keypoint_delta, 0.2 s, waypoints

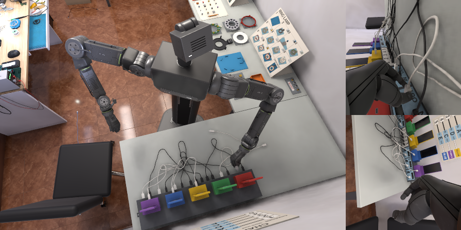R -364 1136 374, -29 90 -32, 74 0 -67, 15, tips 13 20 105, 13 59 105, 6 37 62, -8 34 55, -18 33 50. L 389 1279 177, 18 71 -68, 97 -1 25, 6, tips 13 -26 105, 13 -51 106, 6 -38 53, -9 -36 47, -18 -35 43. Base. Camera 2103, -1 93 38, 100 1 0

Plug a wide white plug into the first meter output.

R500500500t500500500i500500500m500500499r500500500l500500499 L500504499491494491502494495t501493498i501508498m500500502r501500501l501501501 B500500500
